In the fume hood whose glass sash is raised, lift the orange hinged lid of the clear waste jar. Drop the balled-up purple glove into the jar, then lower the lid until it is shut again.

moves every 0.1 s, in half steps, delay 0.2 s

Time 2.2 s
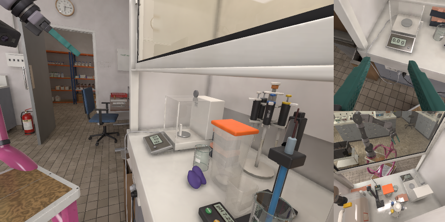C514 R418488399554566552557516419048e396418274

R573584486504522534500
R570590492502526530500
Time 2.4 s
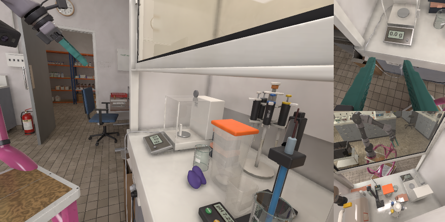C514 R427496396549571550549524416045e396418273

R568592497501528528500
R568594501501530524500
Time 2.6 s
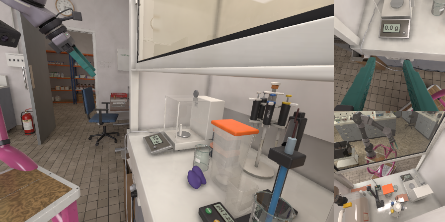C514 R434505395544576547539530413045e397418276

R568592501501530522500
R566592503501532520500
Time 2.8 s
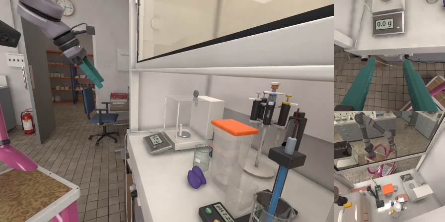C514 R441515395542581542526534410045e397418282

R570588504503536516500
R572582504505538512500e511520598
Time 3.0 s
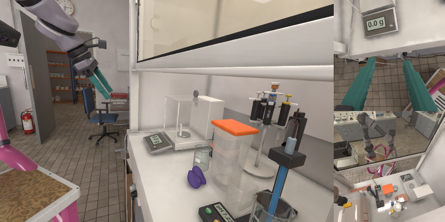C514 R448524395540584538514536408045e398418291

R576576500506538508500
R578564494508538504500
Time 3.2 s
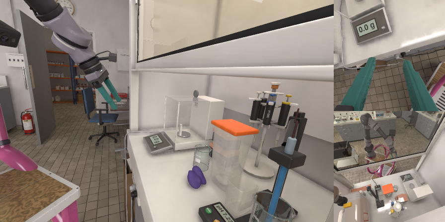C514 R456533395540585534499537407045e400420300

R583554488510538499500
R585540486512536495500
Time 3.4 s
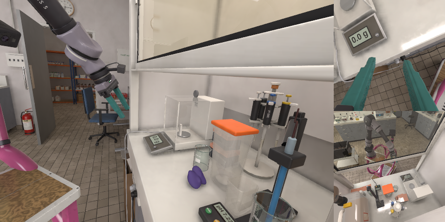C514 R464541395542586530486539409045e401422310

R587528482514536493500
R589516476518536491500
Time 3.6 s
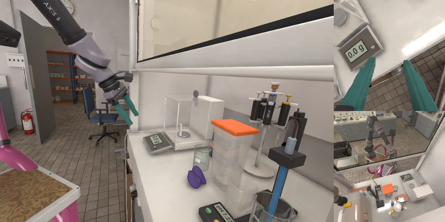C514 R472547394546585527474542413045e402425318

R589508470519534489500
R586500466519532487500
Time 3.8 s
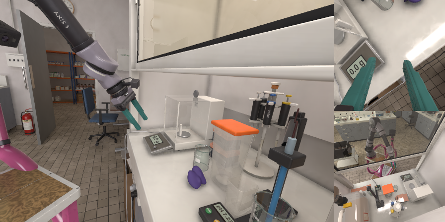C514 R482549392551582525464547419045e402427325

R586492464521530485500
R586486462523528483500
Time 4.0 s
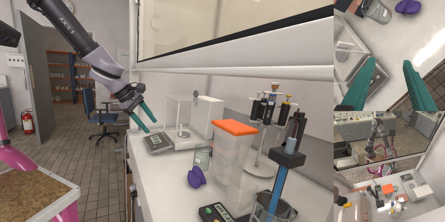C514 R491550389557578524457554428045e399431332

R584480460525524481500e462562584
R582476458527522479500e474564579
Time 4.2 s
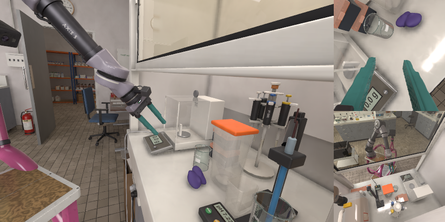C514 R500550385563574524452561437045e395435339

R578472456529520477500e486566575
R574472456529518477500
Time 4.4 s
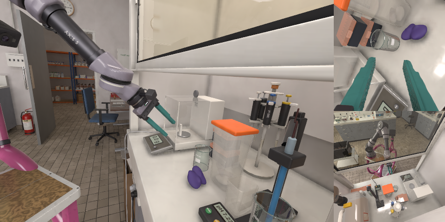C514 R509548381570567525452570447045e392441348

R570470456529514475500
R564468455529510473500
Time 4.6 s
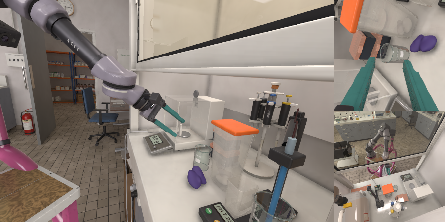C514 R517545376577559526454578458045e390447355

R558468457529508473500
R552468457529504473500
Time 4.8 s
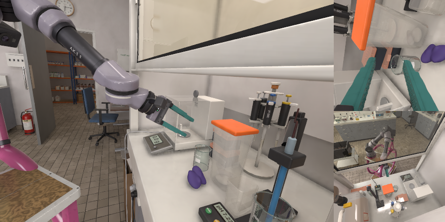C514 R524542372582549528460586468045e392453361

R546468458527502471500
R536470464523500471500
